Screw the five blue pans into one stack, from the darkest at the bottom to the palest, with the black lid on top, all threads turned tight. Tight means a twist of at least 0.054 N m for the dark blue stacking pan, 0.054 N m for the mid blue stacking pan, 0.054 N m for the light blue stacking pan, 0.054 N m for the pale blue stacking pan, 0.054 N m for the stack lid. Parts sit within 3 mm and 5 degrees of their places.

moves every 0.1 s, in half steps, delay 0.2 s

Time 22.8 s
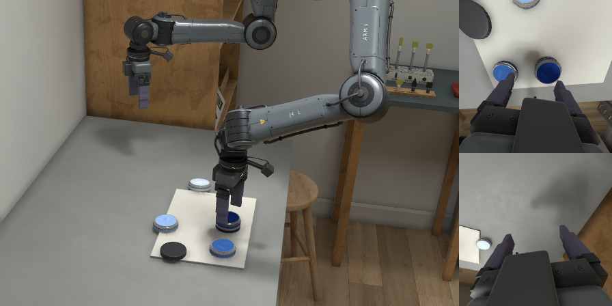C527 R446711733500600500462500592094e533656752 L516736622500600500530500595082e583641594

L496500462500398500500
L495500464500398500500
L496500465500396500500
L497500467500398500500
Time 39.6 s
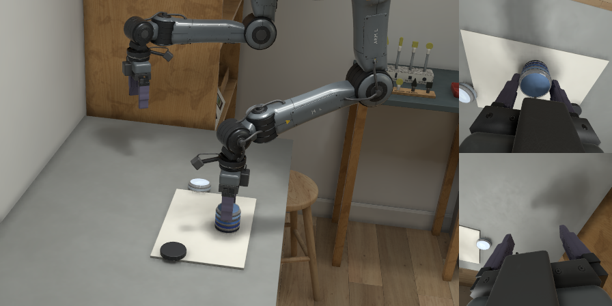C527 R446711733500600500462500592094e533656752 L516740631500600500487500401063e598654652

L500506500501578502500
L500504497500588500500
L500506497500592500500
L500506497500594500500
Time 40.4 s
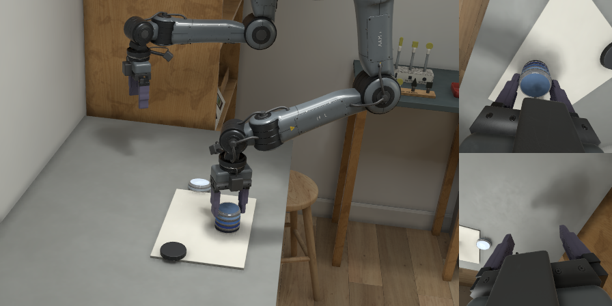C527 R446711733500600500462500592094e533656752 L516741631500600501403500476063e600654640

L499506498498594501500
L499506498498594501500
L499506498500594500500
L499506498500594500500
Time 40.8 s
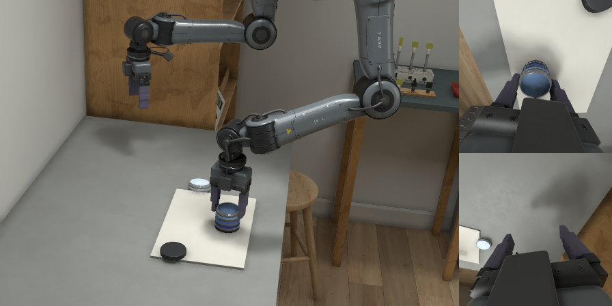C527 R446711733500600500462500592094e533656752 L516741631500600500411500545063e598654631

L499506498500594503500
L499504498500594503500
L499504498500594500500
L499506498500594500500
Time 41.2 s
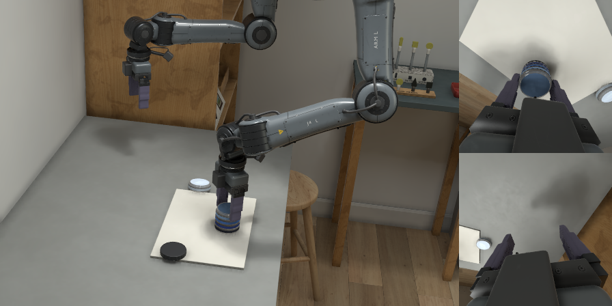C527 R446711733500600500462500592094e533656752 L516741631500600500462500592063e594652619

L499506498501594502500
L500506500501594502500
L500506500500594500500
L500504500500594500500
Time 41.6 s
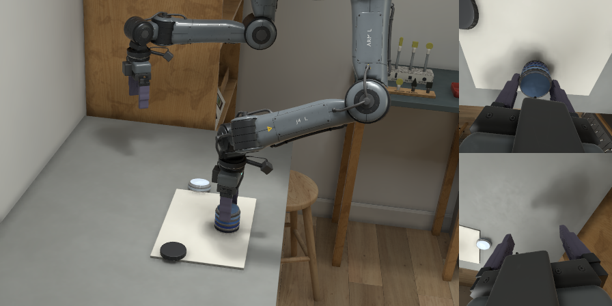C527 R446711733500600500462500592094e533656752 L516741631500600501532499595063e588648607

L500506500498594501500
L500506500498594501500
L500506500500590500500
L500506500500582500500
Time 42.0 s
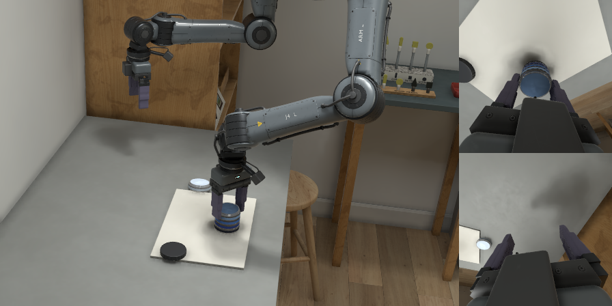C527 R446711732500600500462500592094e533656752 L516741631500600500586500551063e580643597

L500506500498568501500
L502506499498552501500
L502506499500536500500
L502506499500524500500
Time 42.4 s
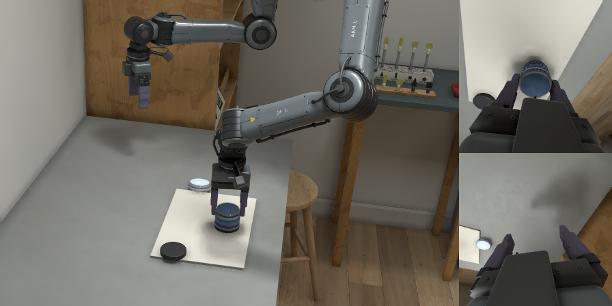C527 R446711733500600500462500592094e533656752 L516741631500600500600500497063e574639592

L503506500500514500500
hold
L503506500500504500500
hold
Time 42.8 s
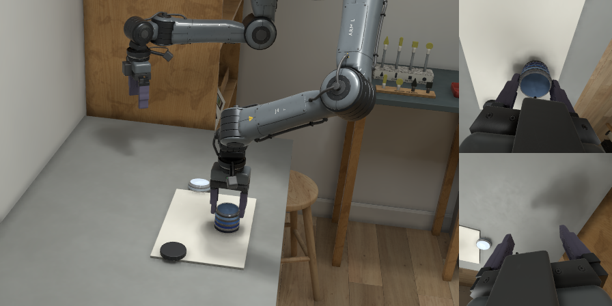C527 R446711733500600500462500592094e533656752 L516741631500600501599500483063e572638591

L503506500500502500510
L503504500500500500509
L503502500500500500519
L503500500
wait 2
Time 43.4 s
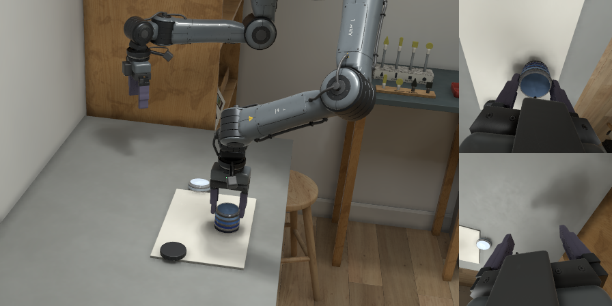C527 R446711733500600500462500592094e533656752 L516741631500600501598500482063e572638590

hold
hold
hold
L500494500
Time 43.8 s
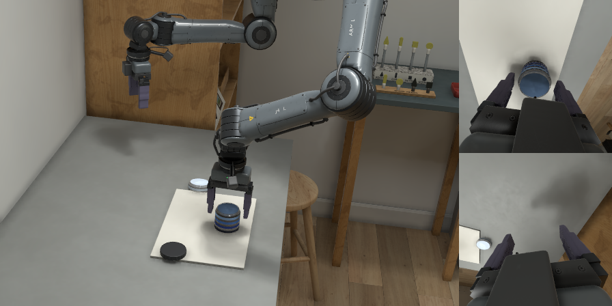C527 R446710733500600500462500592094e533656752 L516741631500600501598500482082e573638590

L500482500500498500500
L496466505498478501500
L494450515496450501500
L488456540496426501500
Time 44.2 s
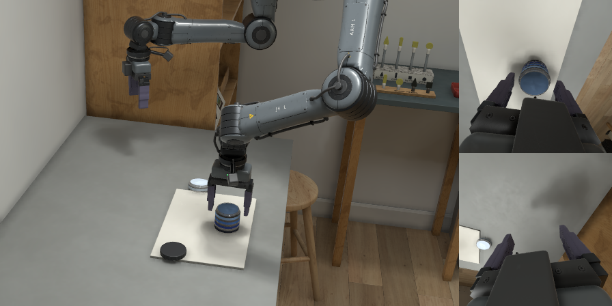C527 R446710733500600500462500592094e533656752 L516738631500600501599500485082e573637590

L478474566496410501500
L473490582495402504500
L471502586494400505500
L474512584494398505500
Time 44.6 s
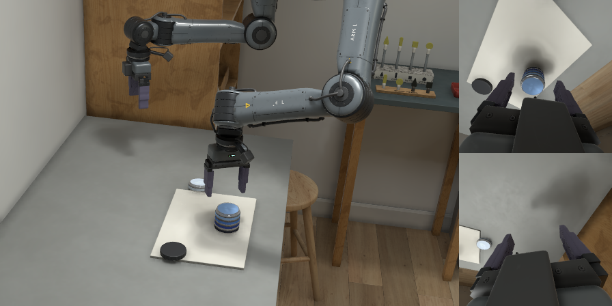C527 R446711733500600500462500592094e533656752 L512730641499600497590502543082e574643598

L472516585495398506500
L471518583495400509500
L473520582495400509500
L475520578496400511500
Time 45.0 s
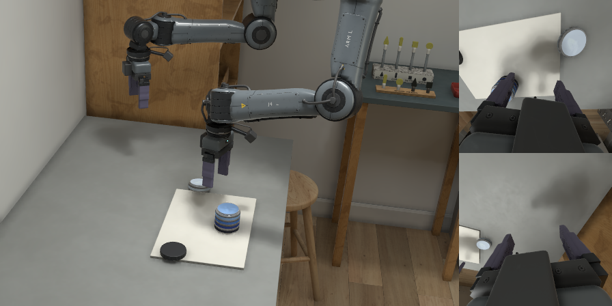C527 R446711733500600500462500592094e533656752 L506733660499600492534508594082e574652619

L474520574495402514500
L477516561495410514500
L481512550494422512500
L489510534497442510500
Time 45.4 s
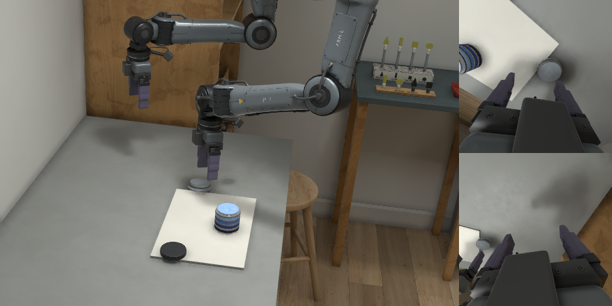C527 R446711733500600500462500592094e533656752 L500737677499599488460511591082e569655632

L493506521499464508500
L497504510498482504500
hold
hold
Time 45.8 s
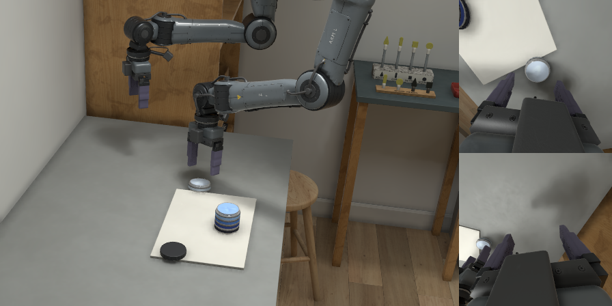C527 R446711733500600500462500592094e533656752 L498739684499599485428510568082e566655639

hold
L499502498
L496508495
L495516494
L494528492501500502500
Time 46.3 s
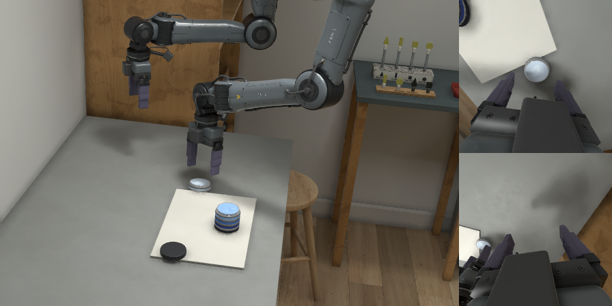C527 R446711733500600500462500592094e533656752 L498739684499599484427510568082e565654639

L494536492e482496499
L495538491
L497534492
L499526496
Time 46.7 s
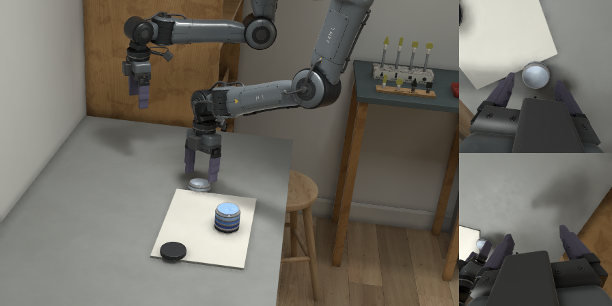C527 R446711733500600500462500592094e533656752 L497745682498599485427509568082e562654639

L500518497498500501471
hold
L500502500
hold
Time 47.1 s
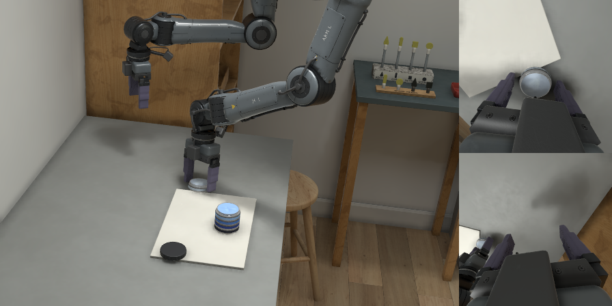C527 R446711733500600500462500592094e533656752 L496751681498599484427509568082e560653640

hold
hold
hold
hold
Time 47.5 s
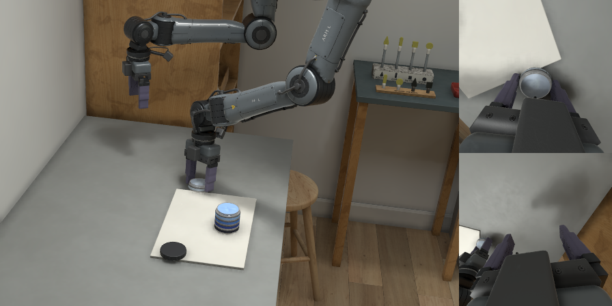C527 R446711733500600500462500592094e533656752 L496752681497599484427509568063e560653640

L500498500
L500486503500496500500
L502470503501488502500
L510450490504464505500
L518438468506436508500
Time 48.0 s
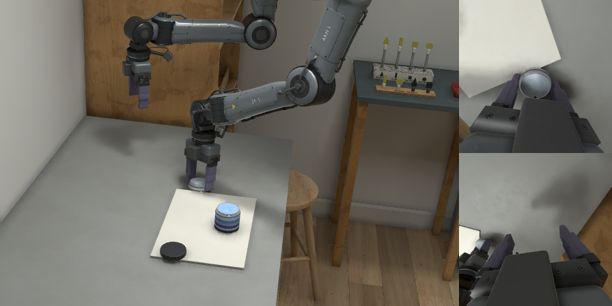C527 R446711733500600500462500592094e533656752 L496750681498599484426509567063e560653640

L529444442507416509500
L535454422509406511500
L540462411507404509500
L540468405508402507500
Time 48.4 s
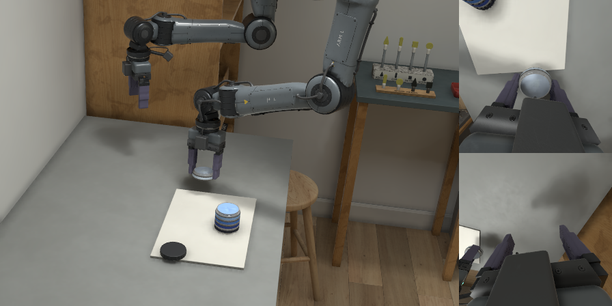C527 R446711733500600500462500592094e533656752 L500738674498599488404502529063e574656636

L539472407508402507500
L540476405506402505500
L540482408505402504500
L538488412506404501500
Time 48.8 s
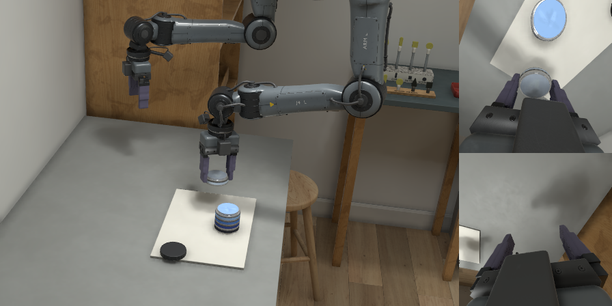C527 R446711733500600500462500592094e533656752 L508731655499600494410496457063e594655636

L533494426506412501500e525492549
L527498441504424499500
L518500458503446500500
L510500477500466500500
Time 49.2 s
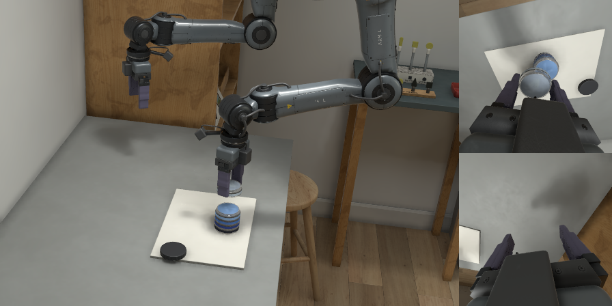C527 R446711733500600500462500592094e533656752 L517728636500600499460499408063e603653647

L505502491500484500500
hold
hold
hold
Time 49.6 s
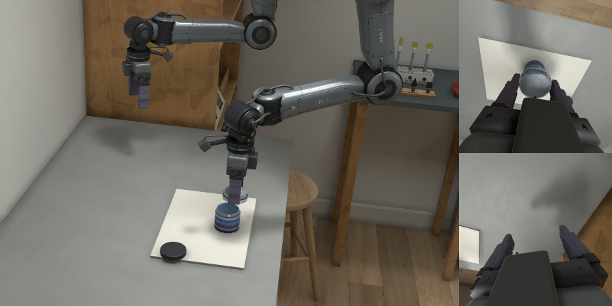C527 R446711733500600500462500592094e533656752 L520728630500600501488500401063e603652653

L494506502
L487512503
L482520504
L484526505499500498500
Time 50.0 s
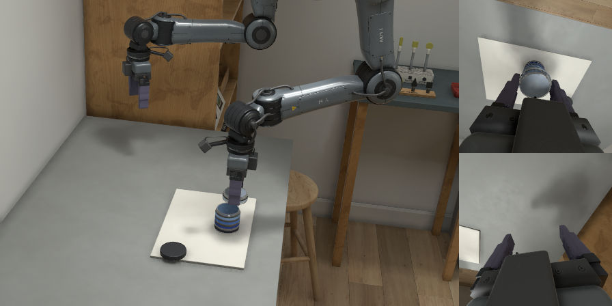C527 R446711733500600500462500592094e533656752 L519728630500600501488501401063e603653653

L488526504
L493524501
L498520501
L500516500
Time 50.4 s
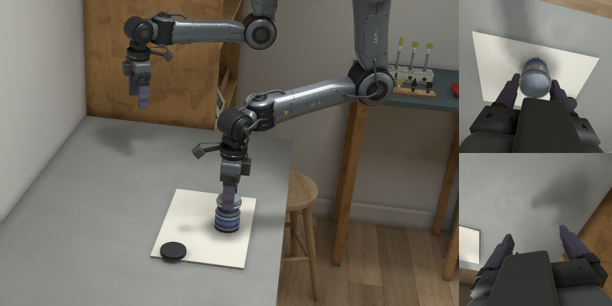C527 R446711733500600500462500592094e533656752 L516733631500600500488500401063e598654653

L500512497
L500510500
hold
hold
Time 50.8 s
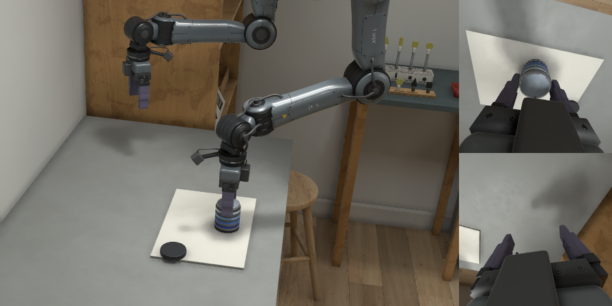C527 R446711733500600500462500592094e533656752 L516737631501600500488500401063e596654655

L500504500501514502500
L500504500501536502500
L500504500500560500500
L500504500500578500500
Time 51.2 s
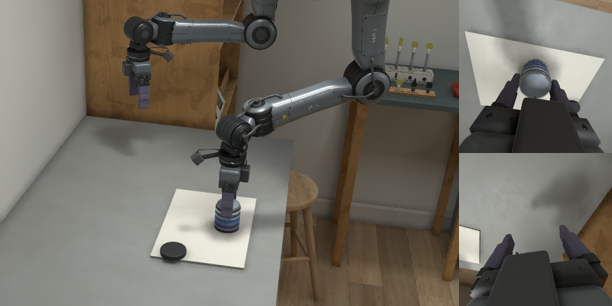C527 R446711733500600500462500592094e533656752 L516737631500600500484500401063e597654655

L498506501500588500500
L498506501500592500500
L498506501500594500500
L498506501500594500500
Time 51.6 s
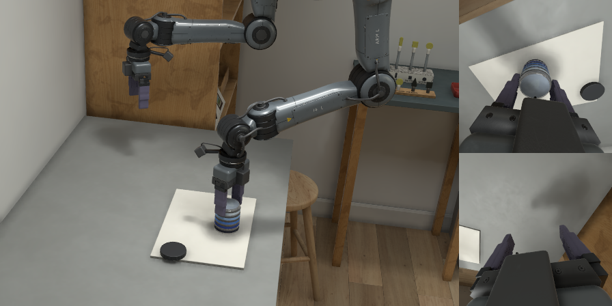C527 R446711732500600500462500592094e533656752 L516737630500600500435500424063e599654649

L497506500502594499500
L498506501500594500500
L500506500501594502500
L498506501500594500500
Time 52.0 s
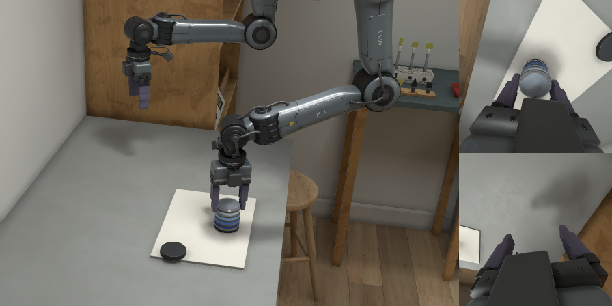C527 R447711732500600500462500592094e533656752 L515737630500600500401500485063e600654643

L498506501500594500500
L498506501500594500500
L498506501500594500500
L498506501500594500500
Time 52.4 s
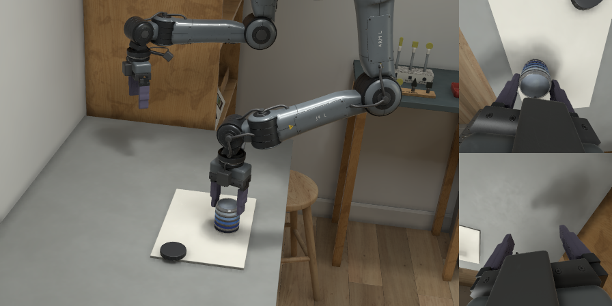C527 R446711732500600500462500592094e533656752 L515738630500600500415500553063e599654636

L500506503498594501500
L498506501501594502500
L498506501500594500500
L500506503498594501500
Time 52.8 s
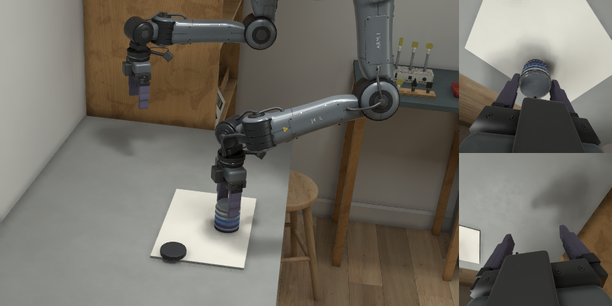C527 R446711732500600500462500592094e533656752 L515738631500600500470500595063e596653625

L500506503501594502500
L500504503500594500500
L500506503500594500500
L501506502501594502500
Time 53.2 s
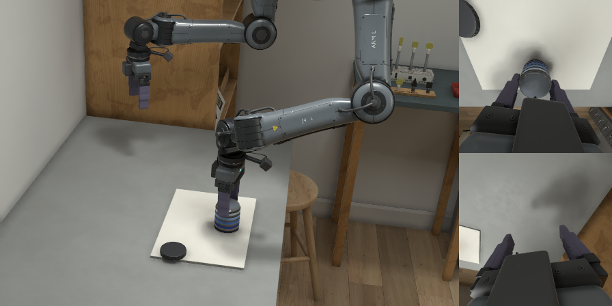C527 R446711732500600500462500592094e533656752 L515738631500600500540500592063e591650613

L501506502501594502500
L501506502500590500500
L501506502500584500500
L501506502500570500500
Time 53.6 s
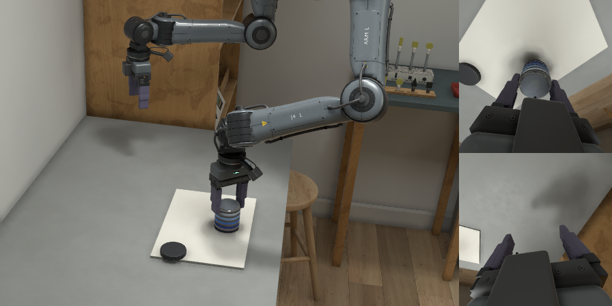C527 R446711732500600500462500592094e533656752 L515738631500600501590500543063e584645601

L501506502500550500500
L501506502500534500500
L501506502500524500500
L501506502500516500500
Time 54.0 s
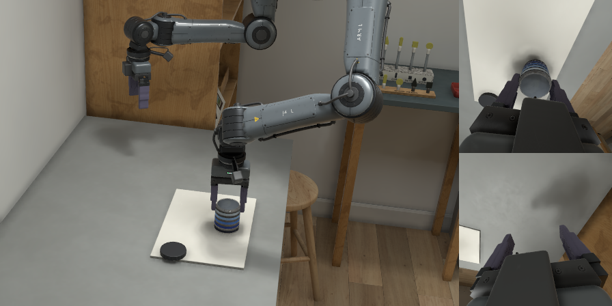C527 R446711732500600500462500592094e533656752 L515738631500600500600500493063e579642595

hold
hold
L503504500500500500510
L503502500500500500520
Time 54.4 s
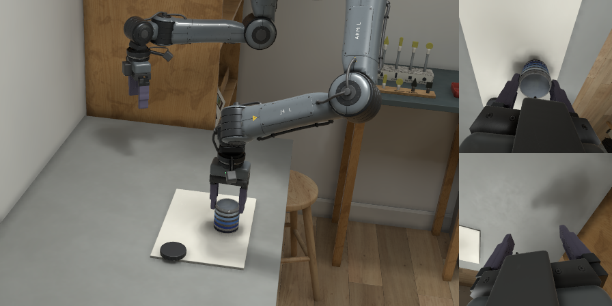C527 R446711733500600500462500592094e533656752 L515738631500600500598500482063e577641594

hold
hold
hold
L501500502
hold
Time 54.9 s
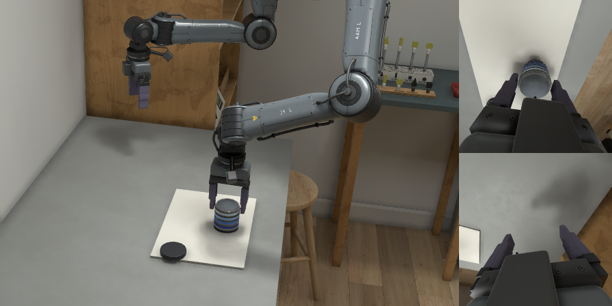C527 R446710733500600500462500592094e533656752 L515738631500600500598500482076e578641594

L500498500
L500490500
L499480498500492500500
L495464494500466500500
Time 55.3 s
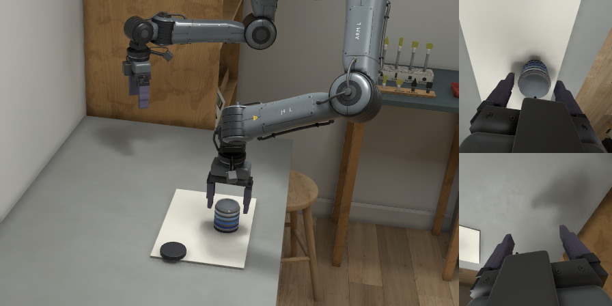C527 R446710733500600500462500592094e533656752 L516738631500600500598500482083e578641594

L489454489500438500500
L473460475500416500500
L458474459499402498500
L448490449499396498500
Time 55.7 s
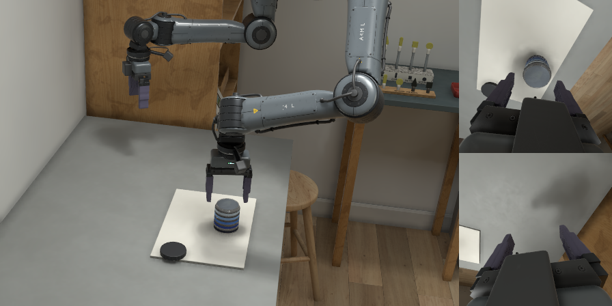C527 R446711733500600500462500592094e533656752 L514729629500600500599500515083e580642595

L444504447500394500500
L445514449500394500500
L448520449500396500500
L449526451498396501500
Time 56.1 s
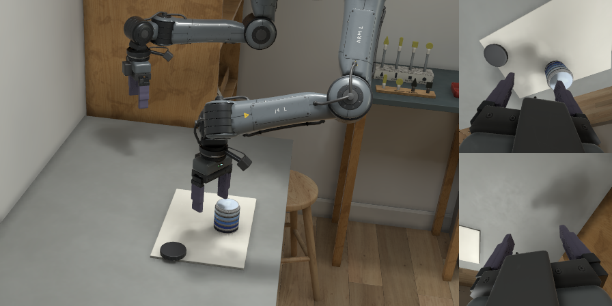C527 R446711733500600500462500592094e533656752 L502728618500600501558499582083e576645601

L450530452497396500500
L453532456500396500500
L457530458498400501500
L466524463498410501500
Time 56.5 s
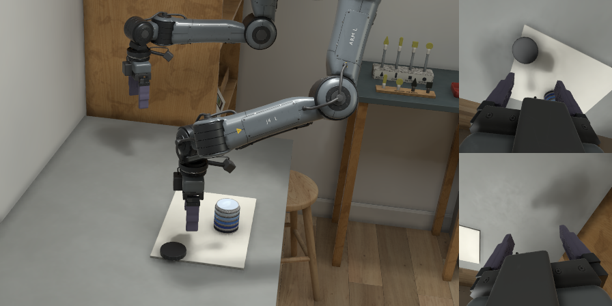C527 R446711733500600500462500592094e533656752 L491734607501600501481500598083e568648608

L471518472498424501500
L481512482498448501500
L490506490498470501500
L496502495498486501500
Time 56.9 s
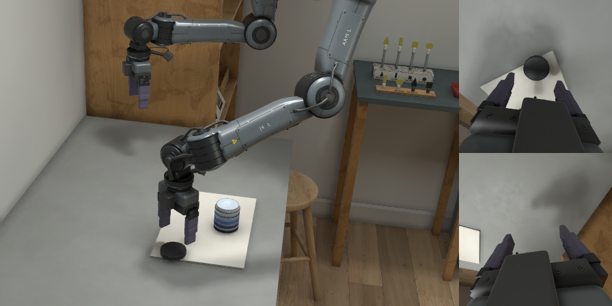C527 R446711733500600500462500592094e533656752 L484739600500600501426500568083e561649614

hold
L499500498
hold
L500502500
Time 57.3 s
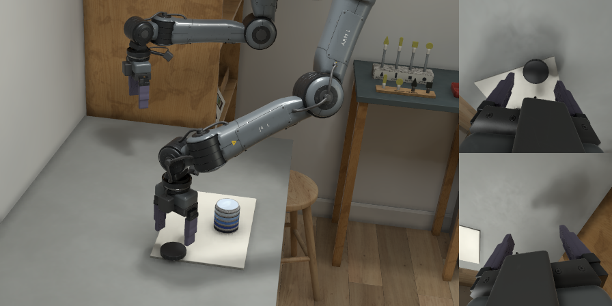C527 R446711733500600500462500592094e533656752 L483740599500600500420500560083e561649615

L500508500
L500516500
L499526498499500498500
L499532498
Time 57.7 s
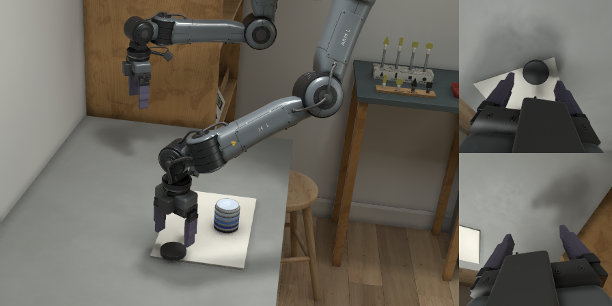C527 R446711733500600500462500592094e533656752 L483741599500600500420500560083e560649615

L497534500
L499532498
L500522500
L500514500500500500470
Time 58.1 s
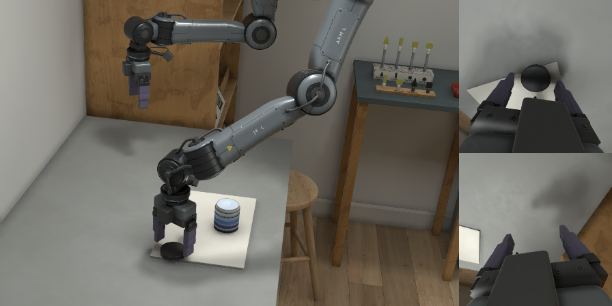C527 R446711733500600500462500592094e533656752 L483748599500600500420500560083e557647614

L498508501
hold
L500500500
hold
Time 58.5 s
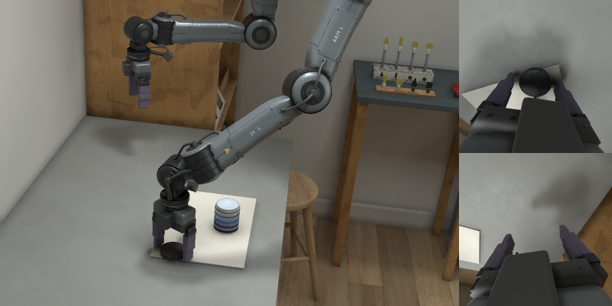C527 R446711733500600500462500592094e533656752 L483751599500600500420501560076e554647614

hold
L500498500
L500484500500494500500
L502466503500484500500
L515446516500454500500
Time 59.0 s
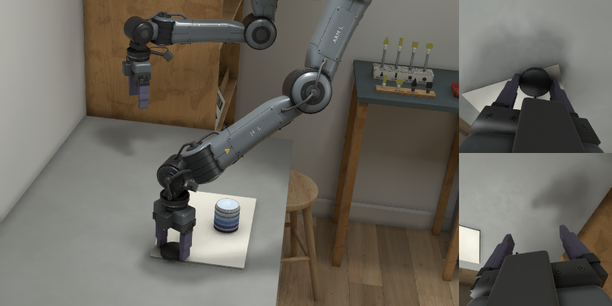C527 R446711733500600500462500592094e533656752 L483751599500600500420501560063e554647614

L531432529500422500500
L553434542500402500500
L569442553500394500500
L575450561499392498500
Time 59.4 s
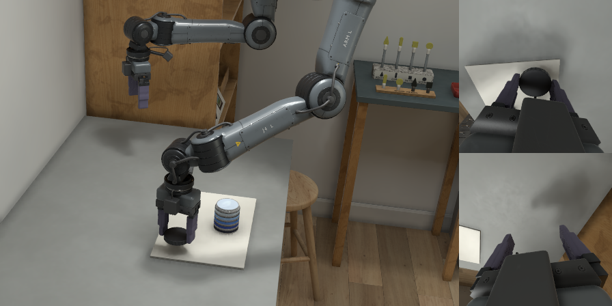C527 R446711732500600500462500592094e533656752 L486739602500600500405500530062e565652621

L576458562499394498500
L576468565500394500500
L578476564500394500500
L569486560500400500500
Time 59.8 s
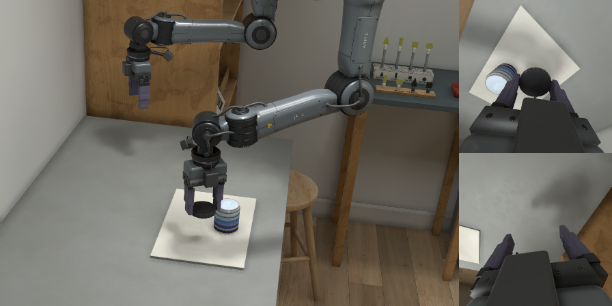C527 R446711733500600500462500592094e533656752 L501728615500600500412500452062e586656641

L556494550500410500500
L539498533500434500500
L522500518500460500500
L509500508500482500500
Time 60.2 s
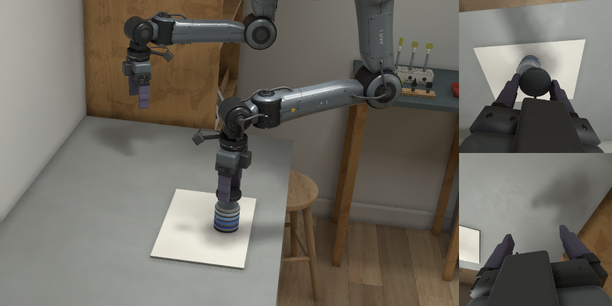C527 R446711733500600500462500592094e533656752 L517724627500600500470500405062e603653648

hold
hold
hold
L493508501
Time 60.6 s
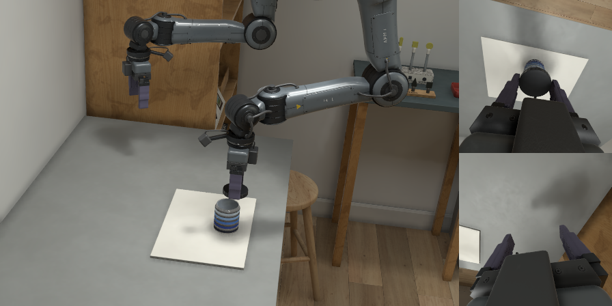C527 R446711733500600500462500592094e533656752 L519724630500600500488500401062e606652648

L486514501
L481520502
L484526502
L490528503
